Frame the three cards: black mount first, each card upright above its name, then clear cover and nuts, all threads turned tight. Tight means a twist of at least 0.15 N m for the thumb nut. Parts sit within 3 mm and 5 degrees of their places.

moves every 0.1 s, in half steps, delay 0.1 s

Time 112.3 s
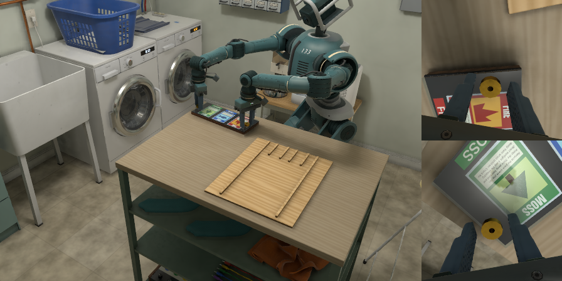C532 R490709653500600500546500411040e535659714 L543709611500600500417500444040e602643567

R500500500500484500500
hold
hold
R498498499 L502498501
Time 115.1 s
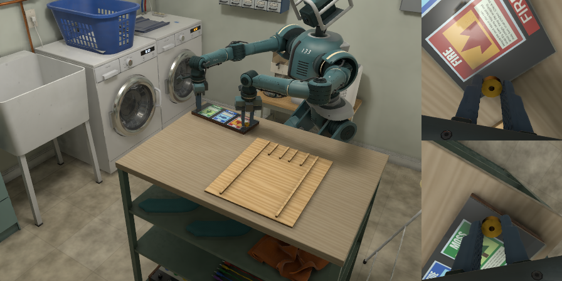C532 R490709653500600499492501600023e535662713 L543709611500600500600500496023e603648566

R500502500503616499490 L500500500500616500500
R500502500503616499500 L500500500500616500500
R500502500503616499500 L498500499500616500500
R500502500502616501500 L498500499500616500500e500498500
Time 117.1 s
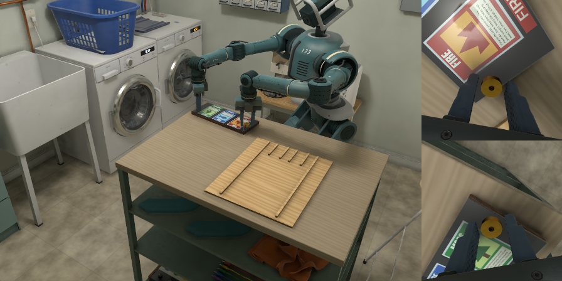C532 R490709653501600500475500597033e535661713 L543709611500600500599500511033e603648566

R500500500497388501500 L500500500500388500500
R500502500500416500500 L500500500500416500500
R500500500500446500500 L500500500500446500500
R500500500500458500500 L500500500500460500500
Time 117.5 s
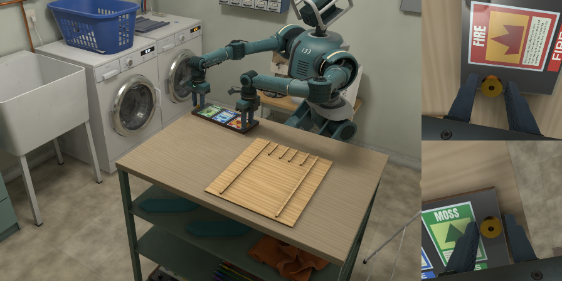C532 R490709653501600500417500556033e535660713 L543709611500600500567500574033e603647566

R500500500500462500500 L500500500500462500500
R501500498500462500500 L500500500500462500500
R500500500498456499500 L500500500500456500500
R500500500498428499500 L500500500498428499500e499490502
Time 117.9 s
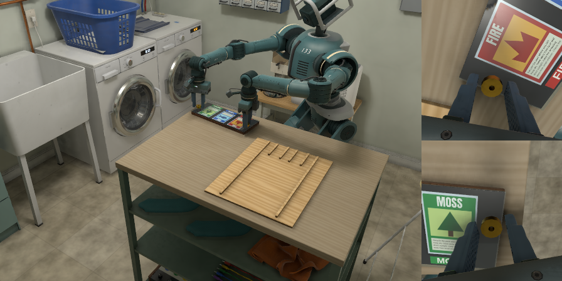C532 R490709653500600500404500528033e535660713 L543709611500600500541499591033e603647566

R500500500498400499500 L500500500498400499500
R500500500498386499500 L500500500499386502500
R500500500499382502500 L500500500500382500500
R500500500499382502500 L500500500498382499500e499490502
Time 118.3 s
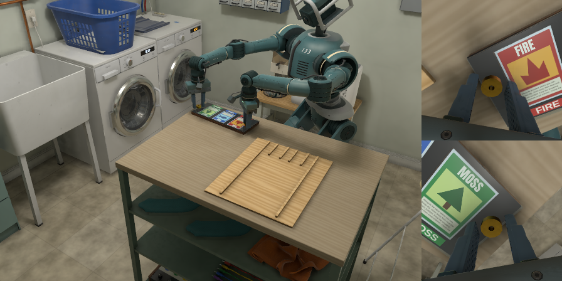C532 R490709653501600500411501455033e535659713 L543709611500600500468500595033e603646566

R500500500498384499500 L500500500498382499500
R498500499498382499500 L500500500500382500500
R498498499498382499500 L500500500500382500500
R500498500500382500500 L500500500500382500500e498488504
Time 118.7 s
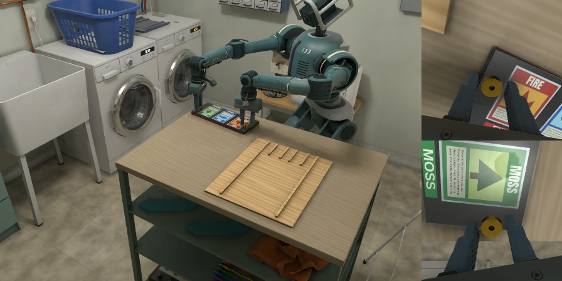C532 R490709653500600500479500402033e535659714 L543709611500600500406500534033e603645566

R502500501500392500500 L499500502498392499500
R500500500500440500500 L500500500498440499500
R500500500500498500482 L500500500500498500482
R500500500500556500500 L501500498502556501500
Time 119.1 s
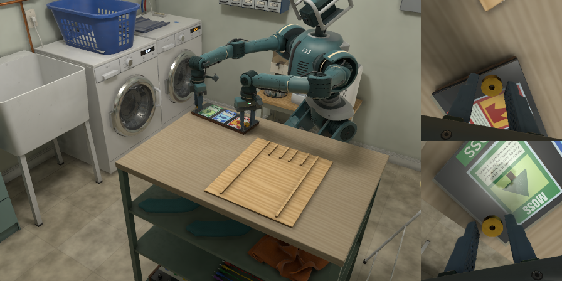C532 R490709653500600500537500407033e535658713 L543709611500600500403500476033e602643567

R500502500500598500500 L500500500500598500500
R500502500502614501500e501508498 L500500500500614500500
R500502500503616499500 L500500500500618500500e500502500
R500502500503618499500 L500500500500618500500
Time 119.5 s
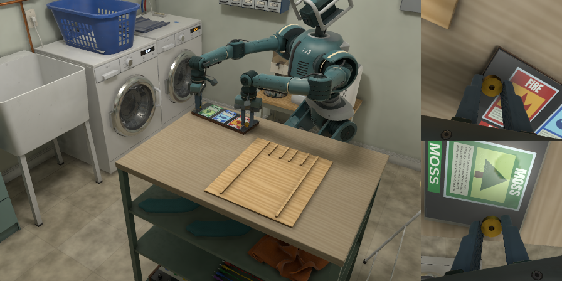C532 R490709653500600500467500406024e535659713 L543709611500600500411500546023e603645566

R500502500502618501500 L500500500500618500500
R500502500502618501500 L500500500502618501500
R500502500502618501500 L500500500503618499500e500500500
R500502500502618501500 L500500500500618500500
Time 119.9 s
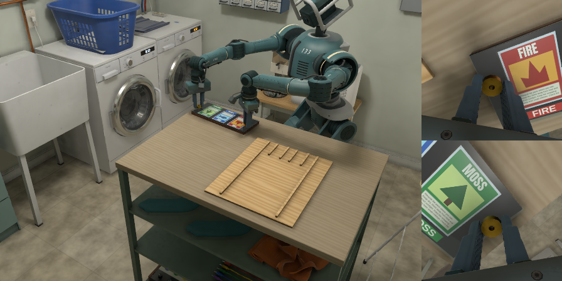C532 R490709653500600500406500467024e535660713 L543709611500600500480500598023e603646566

R500502500502612501500 L499500502500612500500
R500502500500584500500 L499500502502584501500
R498502499500556500500 L499500502502556501500
R498502499500542500500 L499500502500542500500
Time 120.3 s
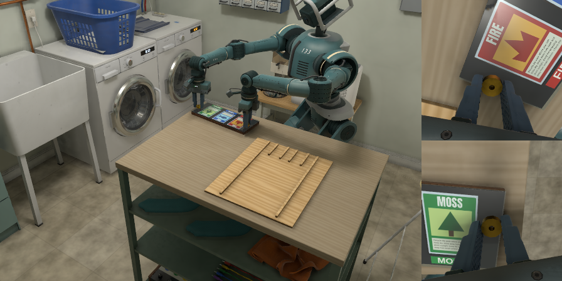C532 R490709653501600500407501537024e535660713 L543709611500600500550500587023e603646566

R498502499500538500500 L499500502501540498500
R500502500500538500500 L499500502501538498500
R500502500502544501500 L499500502502544501500
R500502500502572501500e502510496 L499500502502572501500
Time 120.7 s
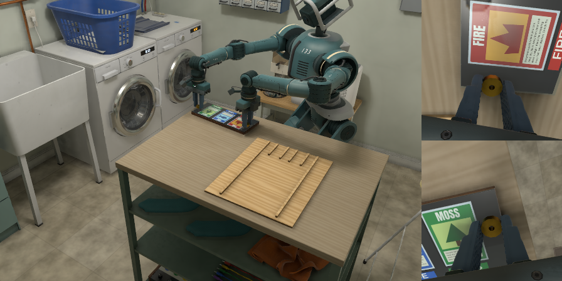C532 R490709653501600500423501564024e535660713 L543709611500600499574500567023e603647566

R498502499502596501500 L499500502502596501500
R498502499502582501500 L499500502501582498500
R500502500500554500500 L500500500501554498500
R499502502500542500500 L500500500502540501500e499496502
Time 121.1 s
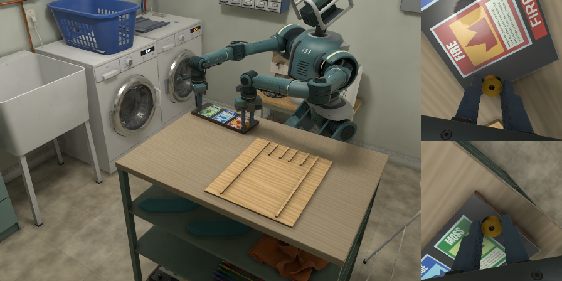C532 R490709653501600500471500596024e535661713 L543709611500600500599500515023e603648566

R499502502502540501500 L500500500502538501500
R499502502502538501500 L500500500500540500500
R499502502502544501500 L500500500500544500490
R499502502503572499500 L500500500500572500500
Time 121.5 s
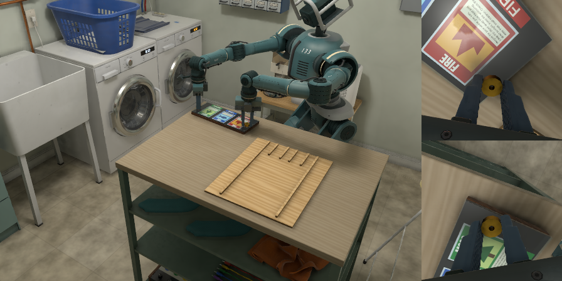C532 R490709653500600500501500600024e535662713 L543709611500600500599500484023e603648566

R499502502503600499500 L500500500500600500500
R499502502502614501500 L500500500500614500500e500500500
R499502502502618501500 L500500500500618500500
R499502502503618499500 L500500500500616500500
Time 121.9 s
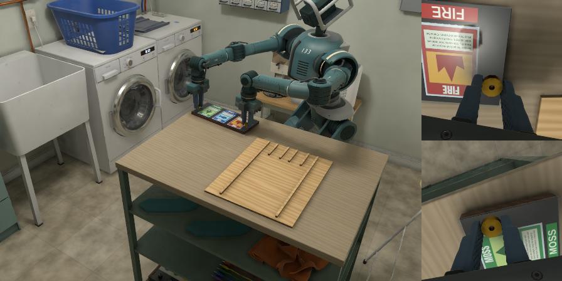C532 R490709653500600499570500572024e535662713 L543709611500600500561500421023e603649566

R499502502503612499500 L500500500500612500500
R499502502503584499500 L500500500501586498500
R499502502503554499500 L500500500501554498500
R499502502503542499500 L500500500500540500500
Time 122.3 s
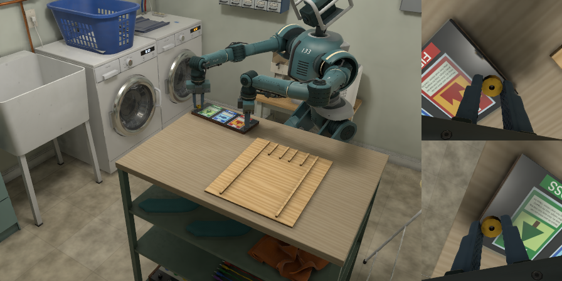C532 R490709653500600499600500508024e535663713 L543709611500600500493500400023e602650566

R501502503502540501500 L501500498502540501500e503496499
R501502503500540500500 L501500498502540501500
R499502502501536498500 L501500498500536500500
R499502502501522498500 L500500500500520500500
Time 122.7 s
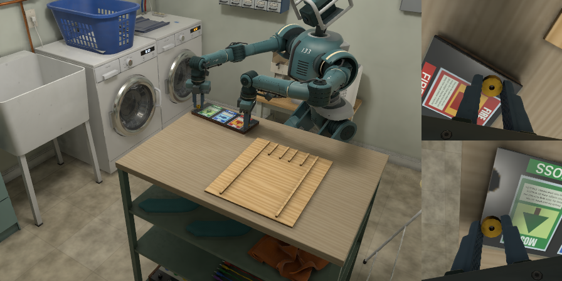C532 R490709653500600499597500478024e535663713 L543709611500600500464500407023e603650565

L500500500500506500500
R500502500500500500500
hold
R500502500500492500510 L500500500500492500510
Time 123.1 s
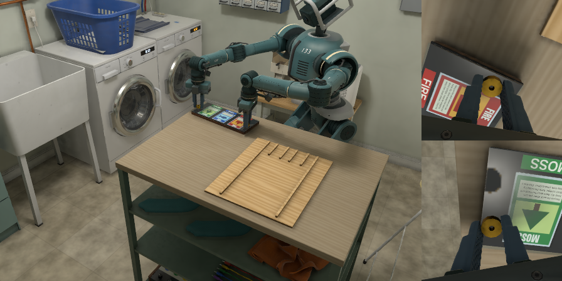C532 R490709653501600500596499471024e536663712 L543709611500600500458500409023e603650565

R500502500500450500500 L500500500500452500500
R500500500498406499500 L500500500498408499500
R500498500498388499500 L500500500498388499500e497492503
R500498500498386499500 L498500499500384500500
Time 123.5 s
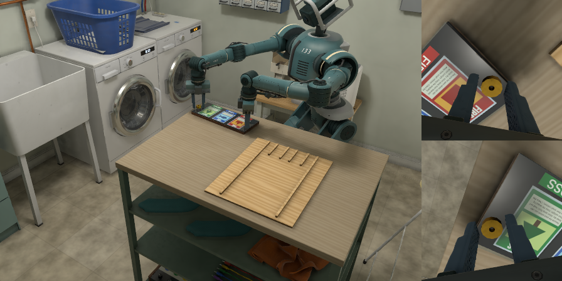C532 R490709653501600500598499518034e536663712 L543709611500600500504500400033e603650565

R501500498497386501500 L498500499500384500500
R500500500497384501500 L500502500500384500500
R500500500498384499500 L502502501500384500500e499494502
R498500499500386500500 L502500501500386500500
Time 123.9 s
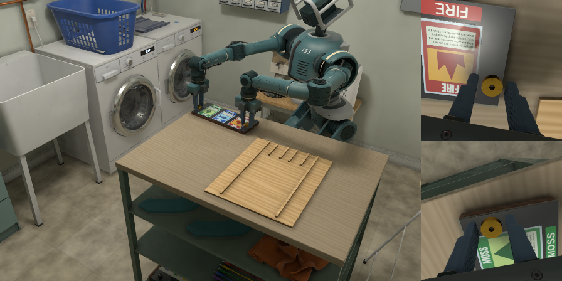C532 R490709653501600500549500587034e535662713 L543709611500600500580500440033e603649566

R501500498500384500500 L500498500500384500500
R500498500498384499500 L500500500500384500500
R500500500498386499500 L500500500498386499500e499490502
R500500500497386501500 L500500500498384499500
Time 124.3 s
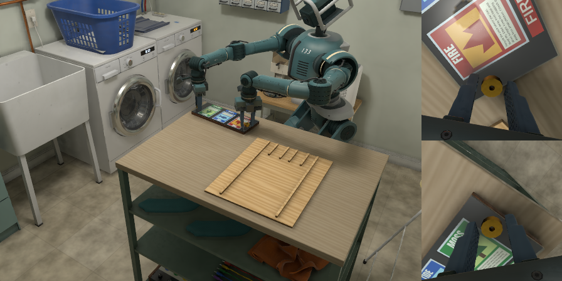C532 R490709653501600500465500594034e535661712 L543709611500600500597500523033e603648566

R500500500498384499500 L500500500500384500500
R497500501498384499500 L500500500500384500500
R501500498498386499500 L500500500500384500500e499492502
R500500500498386499500 L500500500498384499500
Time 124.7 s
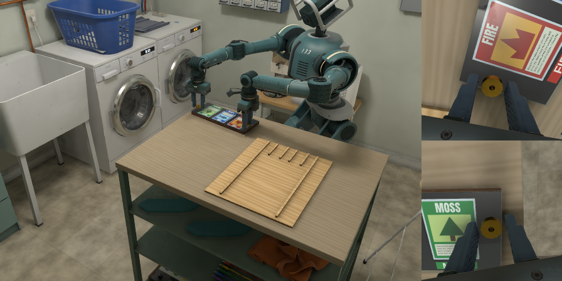C532 R490709653500600500406500533034e535660713 L543709611500600500545499590033e603647566

R500500500498384499500 L500500500498384499500
R500500500498384499500 L500500500498386499500
R500500500498384499500 L500500500500386500500e499492502
R500500500497386501500 L500500500499386502500
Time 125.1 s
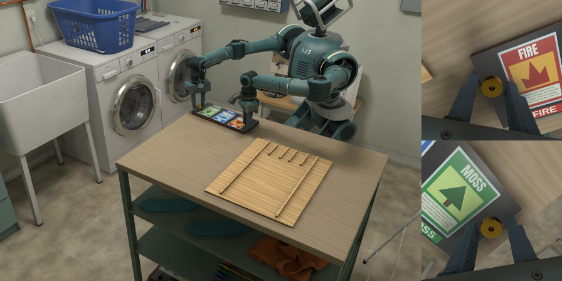C532 R490709653501600500414501448034e535660713 L543709611500600500460500591033e603646566

R500500500497386501500 L500500500498384499500
R500500500500384500500 L500500500500384500500
R500500500500386500500 L500500500500384500500e498488504
R500498500498386499500 L500500500500384500500
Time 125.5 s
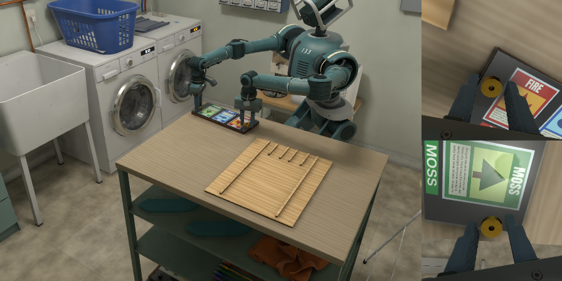C532 R490709653500600500485500401034e535659713 L543709611500600500404500528033e603645566

R500498500498384499500 L500500500498384499500
R500500500500394500500 L500500500498394499500
R501500498500442500500 L500500500500442500500
R500500500500498500481 L500500500500498500483
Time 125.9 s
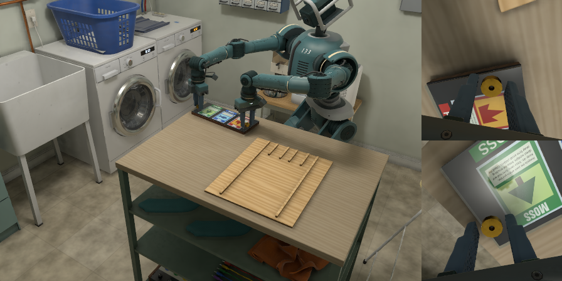C532 R490709653500600500559500419034e535658713 L543709611500600500413500451033e602643567

R500500500500556500500 L500502500500556500500
R499502502502598501500 L500502500500598500500
R500502500502614501500e501510498 L501500498500614500500e501506498
R500502500502616501500 L501500498501616498500
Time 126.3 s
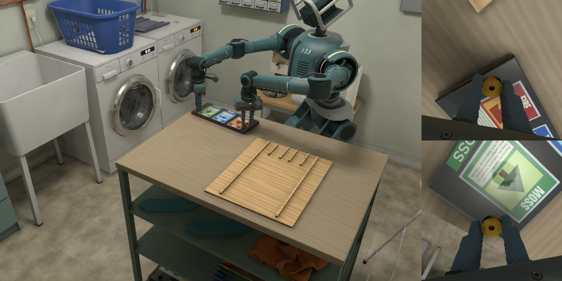C532 R490709653500600500514500401024e535658713 L543709611500600500400500498022e603644566

R500502500500618500500 L500500500501616498500
R500502500503618499500 L500500500502618501500e500502500
R500502500503618499500 L500500500502618501490
R500502500502616501500 L500500500502618501500
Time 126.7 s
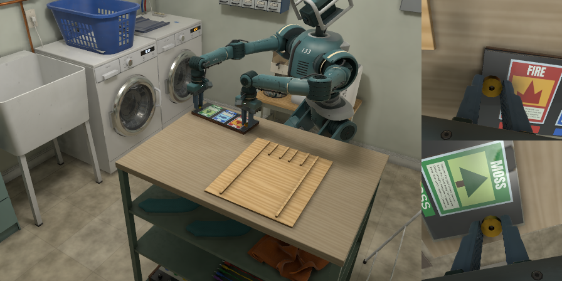C532 R490709653501600500432500427024e535660713 L543709611500600500435500576022e602645566

R500502500502618501500 L500500500502618501500
R500502500500618500500 L500500500502616501500
R498502499500618500500 L500500500502618501500e500502500
R498502499502618501500 L500500500501618498500
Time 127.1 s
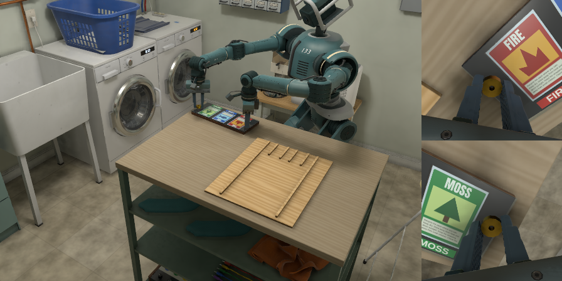C532 R490709653501600500400501507024e535660713 L543710611500600500518500598022e603647566

R498502499502618501500 L500500500501618498500
R498502499502616501500 L500500500503618499500
R498502499502618501500 L500500500503618499500e500502500
R498502499502618501500 L500500500502618501500
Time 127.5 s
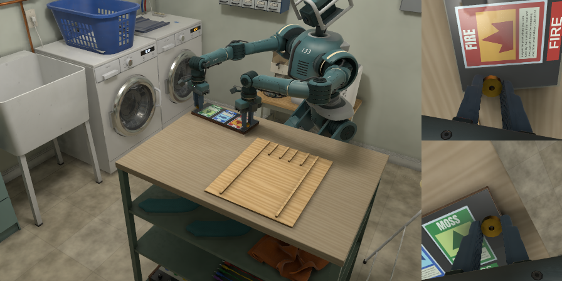C532 R490709653501600500443501582024e535661713 L543710611500600500588500547022e603648566

R498502499502618501500 L500500500500618500500
R497502501502618501500 L500500500500618500500
R497502501502618501500 L500500500501616498500e500498500
R499502502504616500500 L500500500501616498500
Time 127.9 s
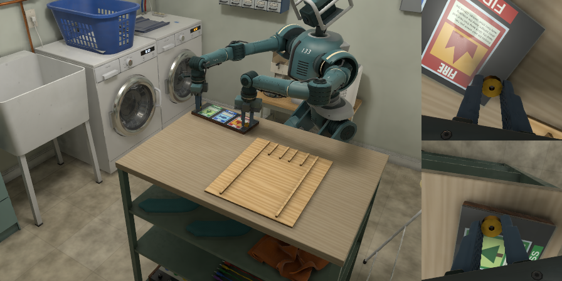C532 R490709653501600499529501596024e535661713 L543710611500600500592500460022e603649566

R499502502504616500500 L500500500500618500500
R499502502503618499500e502510494 L500500500500618500500
R499502502502618501500 L500500500500616500500
R499502502503608499500 L500500500500608500500
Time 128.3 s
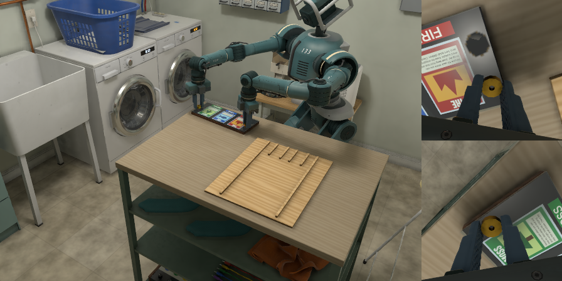C532 R490709653500600499593500538024e535663713 L543710611500600500527500404022e603649566

R499502502503560499500 L500500500501560498500
R499502502500504500510 L500500500501504498511
R499502502500444500500 L500500500500444500500e503492499
R500502500500402500500 L500500500500402500500
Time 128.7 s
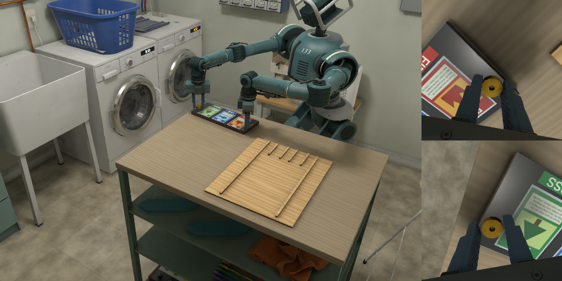C532 R490709653500600500599500511033e536663712 L543710611500600500499500400028e602650566

R501498498498386499500 L500500500500386500500
R500498500498384499500 L500500500500384500500
R500500500498382499500 L500500500500382500500e499490502
R500500500498382499500 L500500500500382500500
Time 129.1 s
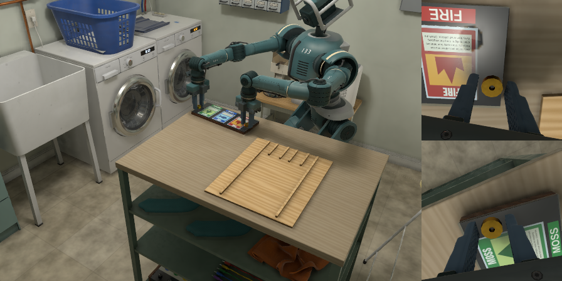C532 R490709653500600500557500582034e535662713 L543710611500600500575500434033e603649566

R500500500498382499500 L500500500500382500500
R500500500497382501500 L500500500500382500500
R500500500497384501500 L500500500498384499500
R500498500498382499500 L500500500498384499500e499490502
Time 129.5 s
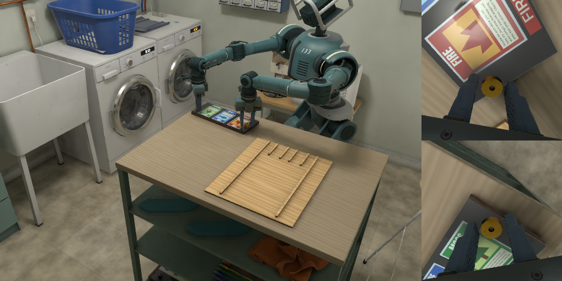C532 R490709653501600500471501596034e535661713 L543710611500600500599500517033e603648566

R500500500500382500500 L500500500500382500500
R501500498500384500500 L500500500500382500500
R500500500498384499500 L500500500500382500500
R500500500498382499500 L500500500498382499500
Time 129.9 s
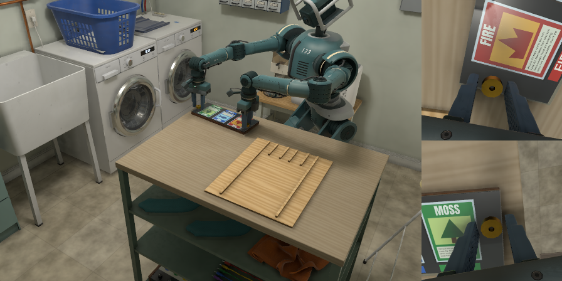C532 R490709653501600500407500538034e535661713 L543710611500600500548500588033e603647566

R499500502498382499500 L500500500498384499500e499490502
R500500500498382499500 L500500500500384500500
R500500500498384499500 L500500500500384500500
R500500500498382499500 L500500500498382499500
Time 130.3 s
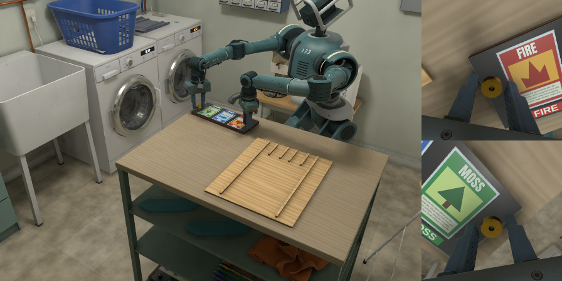C532 R490709653501600500413501451034e535660713 L543710611500600501462500593033e603646566

R500500500498382499500 L500500500498382499500e499490502
R500500500498382499500 L500500500498382499500
R501498498497382501500 L500500500500382500500
R498500499497382501500 L500500500500382500500
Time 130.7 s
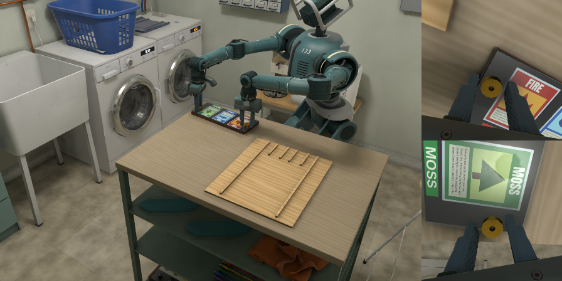C532 R490709653501600500483500401034e535659713 L543710611500600500404500529033e602645566

R500500500500384500500 L500500500498382499500e499490502
R500500500500390500500 L500500500498390499500
R500500500498432499500 L500500500500432500500
R500500500500478500500
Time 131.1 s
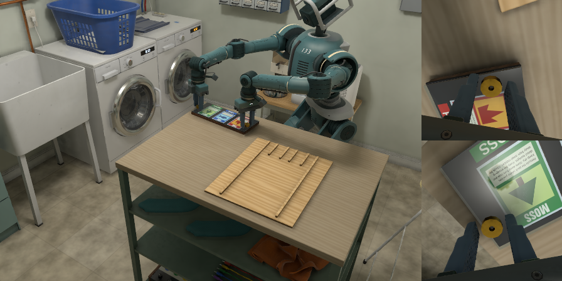C532 R490709653500600500561500420034e535659713 L543710611500600500414500449033e602643567

hold
R500500500500500500500
hold
R500500500500508500481 L500500500500508500483
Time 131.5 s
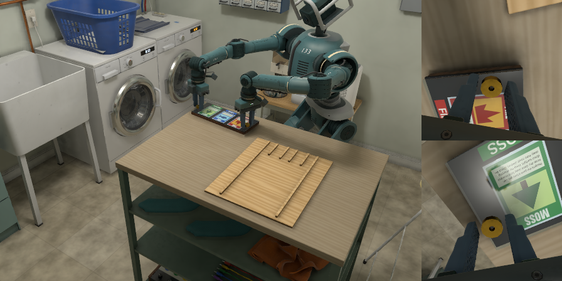C532 R490709653500600500564500423034e535659713 L543710611500600500416500446033e602643567

R500500500500548500500 L500500500500548500500
R500500500502592501500 L500500500500592500500
R500500500503612499500 L500500500500612500500e503502497
R500500500502616501500 L500500500502616501500
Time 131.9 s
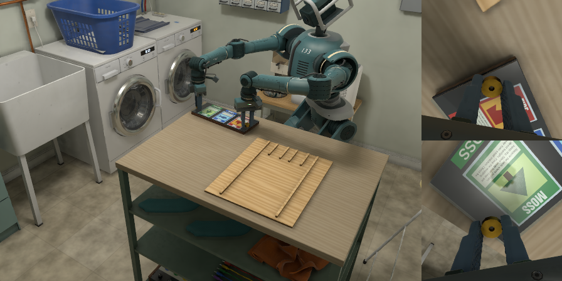C532 R490709653500600500522500403024e535659713 L543710611500600500401500490023e602644566

R500500500502616501500 L500500500502616501500
R500500500500616500500e499508502 L500500500500614500490
R500500500502616501500 L500500500500616500500
R500500500502614501500 L500500500502616501500e500500500
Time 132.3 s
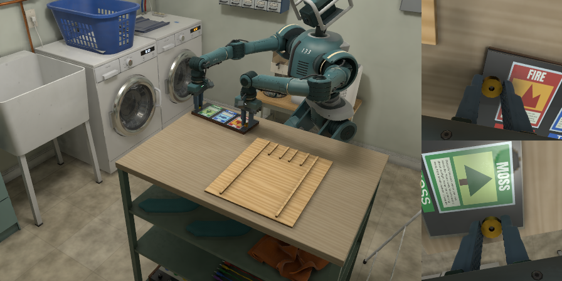C532 R490709653500600500439500421024e535660713 L543710611500600500428500570023e602645566

R500500500502614501500 L500500500502616501500
R500500500503616499500 L500500500502616501500
R500500500503616499500 L500500500502616501500
R500500500500616500500 L500500500502616501500
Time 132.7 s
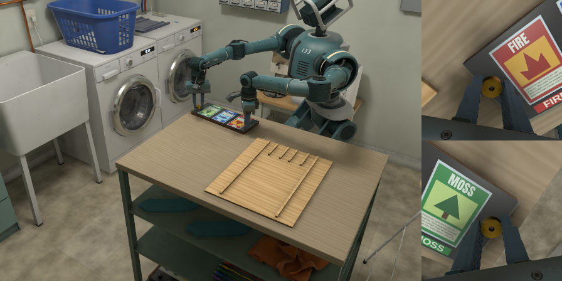C532 R490709653500600500400500496024e535660713 L543710611500600500509500600023e602646566

R500500500500616500500 L500500500502614501500e503498499
R500500500502616501500 L500500500500614500500
R500500500503616499500 L500500500500616500500
R500502500502616501500 L500500500501618498500
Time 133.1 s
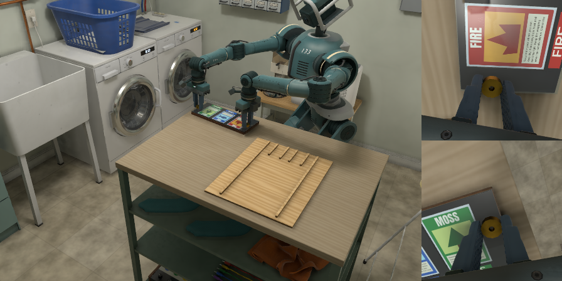C532 R490710653501600500433501575024e535661713 L543710611500600500582500558023e603647566

R500502500502616501500 L500500500501616498500
R500502500502616501500e503512499 L500500500500616500500
R500502500503614499500 L500500500502616501500
R500502500503614499500 L500500500503614499500e500500500
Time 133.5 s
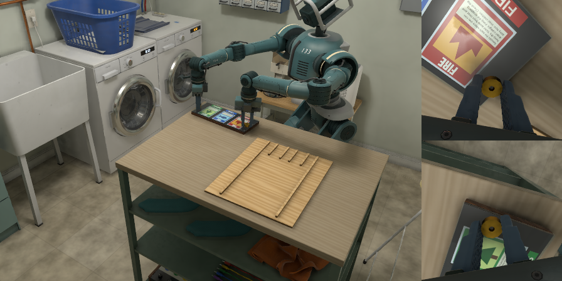C532 R490709653500600500515500599024e535662713 L543710611500600500596500473023e603649566

R500502500502616501500 L500500500500614500500
R499502502502616501500 L500500500500616500500
R499502502503616499500 L500500500500618500500
R500502500503616499500 L500500500500616500500e500502500
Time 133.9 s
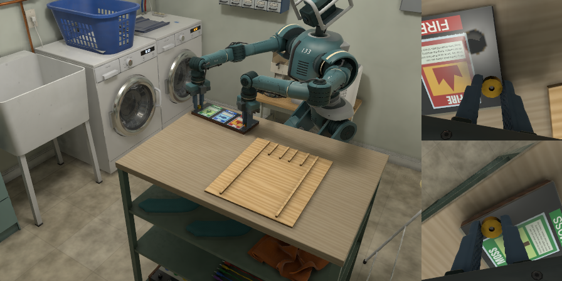C532 R490710653500600499585500552024e535663713 L543710611500600500541500409023e603649566

R500502500503616499500 L500500500500616500500
R500502500502606501500 L500500500501606498500
R500502500502558501500 L500500500501558498500
R500502500500502500510 L500500500500502500510
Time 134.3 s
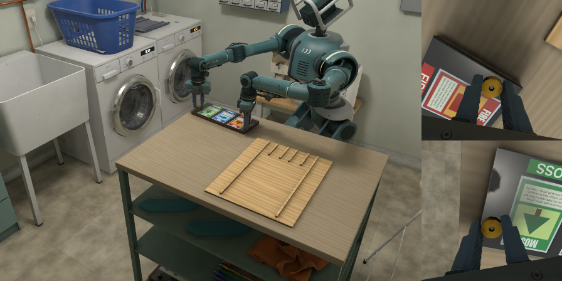C532 R490710653500600500597500475024e536663712 L543710611500600500464500407023e603650566

R500502500498444499500 L500500500500444500500e503492499
R500500500498402499500 L500500500500402500500
R500498500498384499500 L500500500500384500500
R500498500500382500500 L500502500500382500500
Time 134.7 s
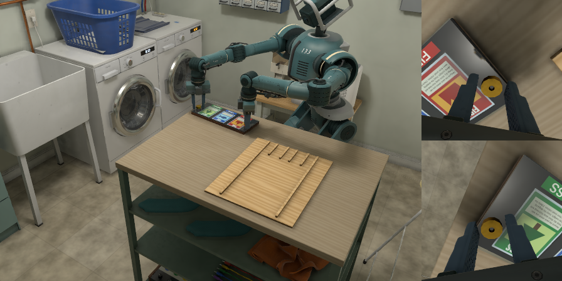C532 R490710653501600500597500524034e536663712 L543710611500600500512500401033e603649566

R500498500498382499500 L500500500500382500500e503494499
R500500500498382499500 L500500500500382500500
R500500500497384501500 L500500500500384500500
R500500500497384501500 L500500500500384500500
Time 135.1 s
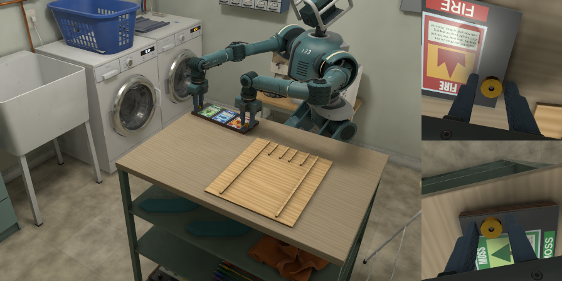C532 R490710653501600500541500591034e536662712 L543710611500600500585500448033e603649566

R499500502498384499500 L500500500498384499500e497490503
R500500500498382499500 L500500500498382499500
R500500500497382501500 L500500500500382500500
R500500500499382502500 L500500500500382500500
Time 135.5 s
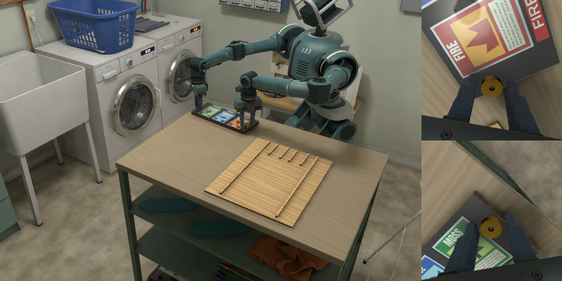C532 R490710653501600500456501590034e535661713 L543710611500600500594500533033e602648566

R500498500500382500500 L500500500500382500500e499494502
R501500498498382499500 L500500500498382499500
R500500500498384499500 L500500500498384499500
R500500500498384499500 L500500500498384499500
